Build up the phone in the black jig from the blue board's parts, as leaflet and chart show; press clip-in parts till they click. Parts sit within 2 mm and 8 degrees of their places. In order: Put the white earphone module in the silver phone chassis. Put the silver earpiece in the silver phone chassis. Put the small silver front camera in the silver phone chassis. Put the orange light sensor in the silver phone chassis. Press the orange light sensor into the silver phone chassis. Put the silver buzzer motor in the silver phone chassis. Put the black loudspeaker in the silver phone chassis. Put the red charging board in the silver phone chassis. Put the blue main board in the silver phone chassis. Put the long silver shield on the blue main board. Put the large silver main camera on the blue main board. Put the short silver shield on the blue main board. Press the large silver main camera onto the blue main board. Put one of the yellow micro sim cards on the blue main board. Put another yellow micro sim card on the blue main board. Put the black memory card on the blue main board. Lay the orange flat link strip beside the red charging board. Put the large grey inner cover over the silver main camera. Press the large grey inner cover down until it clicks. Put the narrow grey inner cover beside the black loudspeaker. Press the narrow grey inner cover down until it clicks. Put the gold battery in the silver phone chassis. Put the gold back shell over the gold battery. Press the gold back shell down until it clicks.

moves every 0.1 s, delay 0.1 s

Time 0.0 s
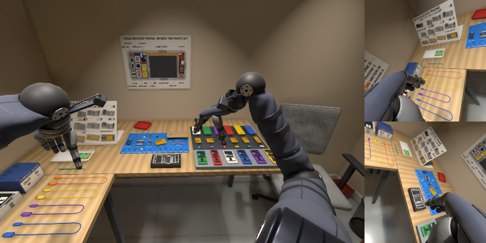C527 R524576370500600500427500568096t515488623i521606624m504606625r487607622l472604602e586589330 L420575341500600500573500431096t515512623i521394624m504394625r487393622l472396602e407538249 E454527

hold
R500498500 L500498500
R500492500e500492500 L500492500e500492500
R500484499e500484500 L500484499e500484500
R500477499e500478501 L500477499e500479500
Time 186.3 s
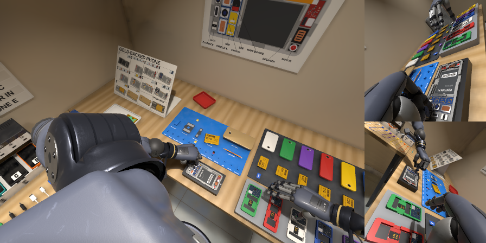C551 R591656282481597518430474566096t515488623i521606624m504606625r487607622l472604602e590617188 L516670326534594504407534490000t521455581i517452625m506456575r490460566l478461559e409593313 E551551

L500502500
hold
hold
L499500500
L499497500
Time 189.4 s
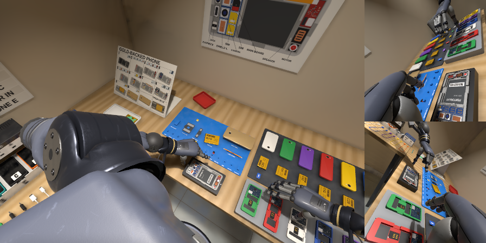C551 R591656282481597518430474566096t515488623i521606624m504606625r487607622l472604602e589617188 L515660326534594504407534490069t515512623i515399625m506456575r490460566l478461559e405590311 E551551

L501500501499492501500t500489501i500505500e499523464
L501500503499485502500i500511500
L500500504499481502500t500487501
L501499506499481502500t500490496i500505498
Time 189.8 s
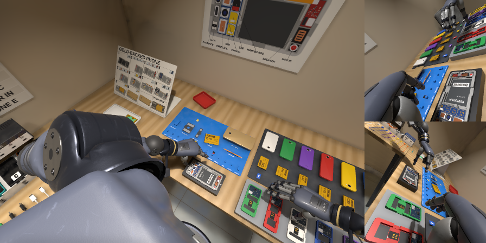C551 R591656282481597518430474567096t515488623i521606624m504606625r487607622l472604602e590617188 L516660327532595507408533477054t515502624i515408627m506456575r490460566l478461559e406599297 E551551

L501500509498481503500t500488489i500508488
L502500511498481502500t500488483i500512482
L502500512499481502500t501491486i501510484
L502500512499482502500t501489492i501509493e534522463
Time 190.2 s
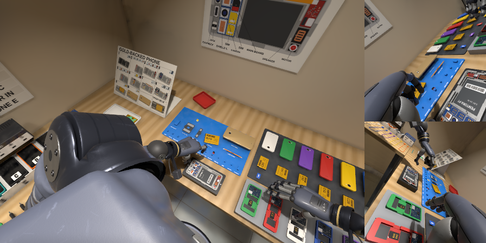C551 R591656282481597518430474566096t515488623i521606624m504606625r487607622l472604602e589617188 L516661331526596513418529451032t516486611i516421611m506456575r490460566l478461559e415613273 E551551

L502500513498482502500t501489497i501510498e529517477
L502500515498481501500t501488499i501512500e525514487
L502500517498481501500i501507500e524513493
L502500518498482501500i501505500e524513498
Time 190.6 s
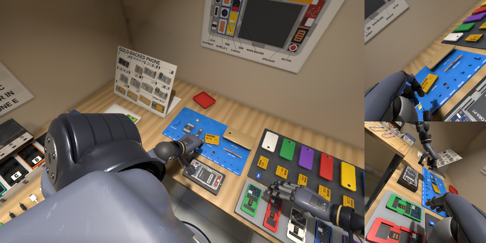C551 R591656282481597518430474566096t515488623i521606624m504606625r487607622l472604602e589617188 L516660337520597516434526429013t517473606i517434608m506456575r490460566l478461559e428620262 E551551

L503499519498482501500t500497500i500503500e523512504
L503499520498481501500t499504500i500502499e523511508
L503500521498481501500t500499498i501508497m500500498r500499498l501499498e522511512
L503500521497482501500t500498500i500501500m499500500r500499500l501500500e520510516
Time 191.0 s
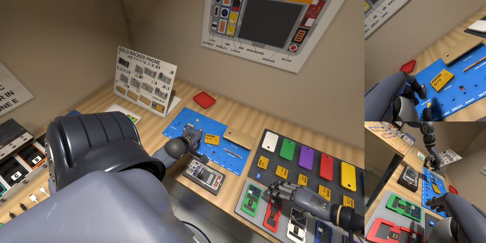C551 R591656282481597518430474566096t515488623i521606624m504606625r487607622l472604602e589617188 L517660346515597517456522413010t517472606i518437607m506456574r490460566l478461559e437626263 E551551

L502500521497482500500t501494498i501504498m500500499r500500499l501500499e518509520
L502500521498481500500t500499501i499497502m500500501r500500501l500500501e517508523
L502500521498481500500t500500501e517507526
L503499522498482500500e516505528
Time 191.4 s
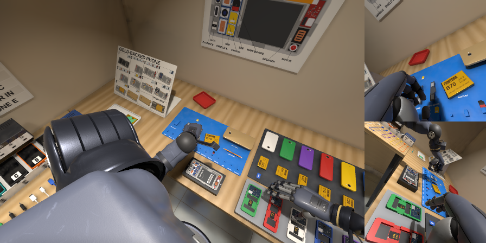C551 R591656282481597518430474566096t515488623i521606624m504606625r487607622l472604602e589617188 L518660355510598517481518404004t517468606i518440607m506457574r490460566l479461559e445630271 E551551

L503499522498482500500i500499500e516504530
L502499522498481500500e515502532
L502500521497481499500e515500532
L502500521497482499500e520501526
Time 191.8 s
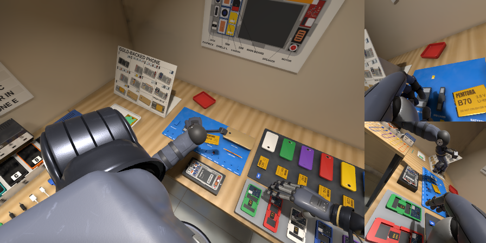C551 R591656282481597518430474566096t515488623i521606624m504606625r487607622l472604602e589617188 L519660364506599516509515402006t517468607i518438608m506457574r490460566l478461559e452631284 E551551

L502500521498482499500e524501521
L502499521498481499500e523499523
L502499522498481499500e525497522
L502500522498482498500
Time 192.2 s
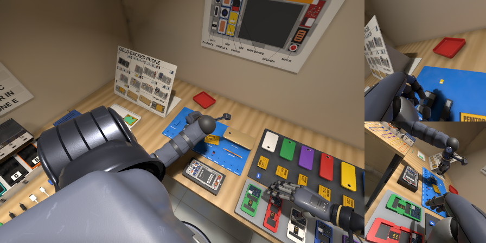C551 R591656282481597518430474566096t515488623i521606624m504606625r487607622l472604602e589617188 L519660373504599514536512407006t517468607i518438608m506457574r490460566l478461559e461631295 E551551

L503500521498482498500e527497516
L502500519499482498500e522494522
L501501519499482498500e521492521
L501502519499481498500e525492517
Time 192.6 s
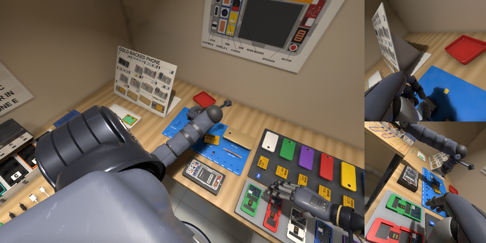C551 R591656282481597518430474566096t515488623i521606624m504606625r487607622l472604602e589617188 L520660382503599513560508420006t517468607i518438608m506457574r490460566l478461559e472629303 E551551

L502503517499481498500
L502504515499482498500
L501506513499482498500
L501508512499482498500
